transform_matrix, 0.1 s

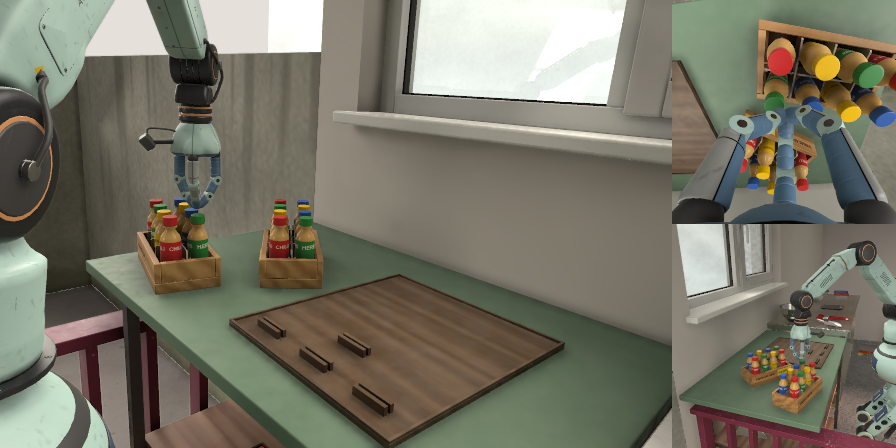R 408 356 161, 0 0 -100, 64 77 0, 0, tips 0 -4 146, 6 5 146, -5 5 146. Base. Camera -105 -475 382, 71 65 -26, 68 -73 6
matrix: -0.768 0.641 0.003 0.408 0.641 0.768 0.001 0.356 -0.002 0.003 -1.000 0.161; gripper: 0.000; thumb: 0.000 -0.004 0.146; index: 0.006 0.005 0.146; middle: -0.005 0.005 0.146
base: 0.000 0.000 0.000

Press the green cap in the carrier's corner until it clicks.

matrix: -0.767 0.641 0.001 0.404 0.641 0.767 -0.002 0.345 -0.002 -0.001 -1.000 0.152; gripper: 0.036; thumb: 0.000 0.021 0.129; index: -0.024 -0.013 0.120; middle: 0.025 -0.015 0.119
